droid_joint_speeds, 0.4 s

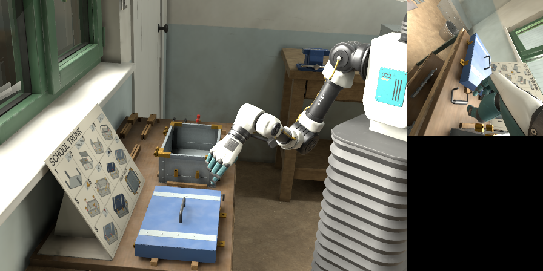R joints 6 19 119 13 -75 -22, 482 -322 87, 22 -33 -92, 91 41 7, 14, tips 15 27 124, 15 67 125, 7 44 74, -10 40 66, -22 39 59. Torso joints 311. Base. Camera 1439 550 765, -66 -65 -38, -71 70 4

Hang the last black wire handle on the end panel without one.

[-0.16, 0.27, 0.04, 0.38, 0.34, -0.54, 0.86, 0.000, 0.000, 0.000, 0.000, 0.000, 0.000, 0.000, 0.000, 0.000, 0.000, 0.000, 0.000, 0.000, 0.000, 0.000, 0.000, 0.000, 0.000, 0.000]
